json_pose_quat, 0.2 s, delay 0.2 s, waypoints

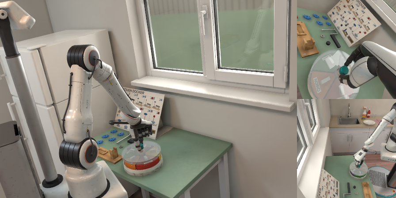R 432 339 131, 0 0 -100, 61 79 0, 20, tips 22 38 177, 22 95 178, 10 63 92, -14 60 81, -32 59 73. Base. Camera -69 -1045 957, 37 86 -36, 88 -44 -15
{"arm": {"position": [0.432, 0.339, 0.131], "rotation": [0.000, -0.321, -0.947, -0.001], "gripper": 0.020, "thumb": [0.022, 0.038, 0.177], "index": [0.022, 0.095, 0.178], "middle": [0.010, 0.063, 0.092], "ring": [-0.014, 0.060, 0.081], "little": [-0.032, 0.059, 0.073]}, "base": [0.000, 0.000, 0.000]}

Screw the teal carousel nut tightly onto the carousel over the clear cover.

{"arm": {"position": [0.433, 0.341, 0.131], "rotation": [0.001, -0.220, -0.975, -0.001], "gripper": 0.021, "thumb": [0.021, 0.038, 0.177], "middle": [0.009, 0.064, 0.100], "ring": [-0.014, 0.058, 0.091], "little": [-0.030, 0.056, 0.083]}}
